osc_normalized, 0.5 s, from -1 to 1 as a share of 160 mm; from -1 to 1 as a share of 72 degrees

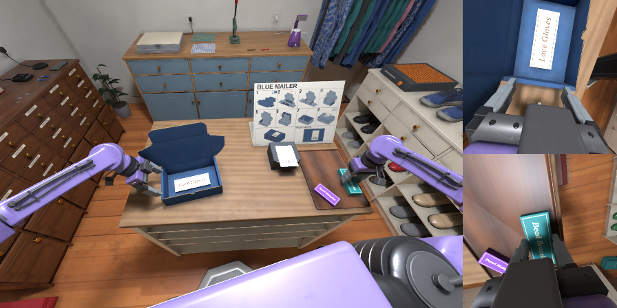R 331 -607 900, 0 0 -100, -26 -97 0, 49. L 515 168 939, -1 -38 -92, -100 4 -1, 94. Base. Head -16 52. Camera 121 -22 1535, 59 -17 -79, -27 -96 0

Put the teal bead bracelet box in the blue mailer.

[0.003, 0.002, 0.219, -0.007, -0.002, 0.000, 0.06, 0.000, 0.000, 0.000, 0.000, 0.000, 0.000, -1.00, 0.000, 0.000, 0.000, 0.000, 0.000]
